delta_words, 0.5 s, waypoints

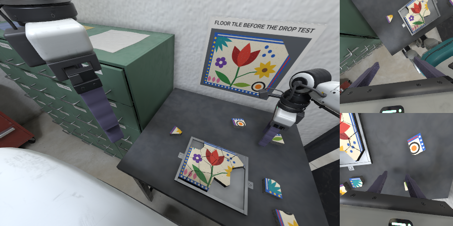R 398 443 286, 6 100 -5, 63 1 77, 65. L -144 193 183, 0 100 0, 63 0 -77, 128. Base. Camera 500, 0 72 69, 100 0 0

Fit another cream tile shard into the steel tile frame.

R right 68 away 24 tipaway 4 cw 54 tipleft 1 L right 1 tipaway 0 B500500500
